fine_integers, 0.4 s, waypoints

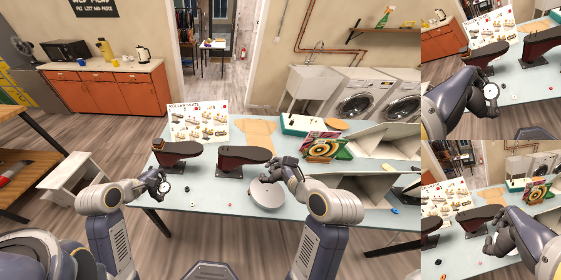R 422 -158 305, 34 57 -75, 86 -51 1, 17, tips 17 24 107, 17 70 107, 6 43 75, -10 40 66, -22 39 60. L 363 199 236, 8 -36 -93, -98 -21 0, 27, tips 16 -19 107, 16 -75 108, 6 -45 62, -10 -42 56, -22 -42 51. Base. Camera 115 6 737, 73 6 -69, 8 -100 0
42241,-15840,30480,-23017,-13215,-8786,1736,1673,2403,10660,1695,6961,10725,597,4317,7459,-989,4007,6618,-2161,3931,5977,36252,19938,23611,22321,-18108,4252,2653,1631,-1861,10705,1620,-7532,10758,635,-4496,6240,-1007,-4193,5634,-2169,-4162,5126,0,0,0

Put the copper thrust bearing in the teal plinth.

42242,-15573,30509,-23026,-13213,-8782,1704,1663,2425,10660,1606,6994,10753,597,4321,7473,-995,4029,6685,-2143,3939,5977,36249,20189,23573,22310,-18103,4266,1120,1626,-2610,10512,1721,-6704,10498,637,-4499,6232,-1057,-4146,5684,-2102,-4077,5191,8,10274,0
